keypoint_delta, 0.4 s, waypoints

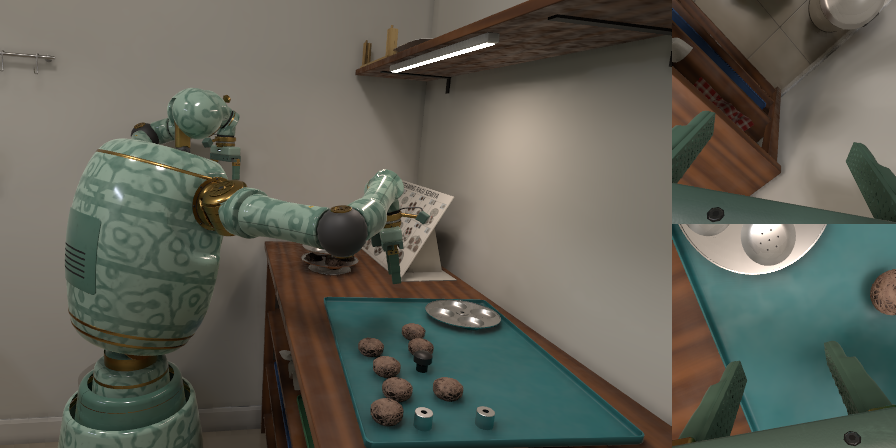R 163 341 1151, 20 98 0, 2 0 -100, 66. L -363 209 1661, 0 100 0, -73 0 69, 110. Base. Camera 450, 1 19 98, 100 -6 0

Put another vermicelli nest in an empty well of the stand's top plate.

R529520384518499494507497495 L500500500500500500500500500 B500500500
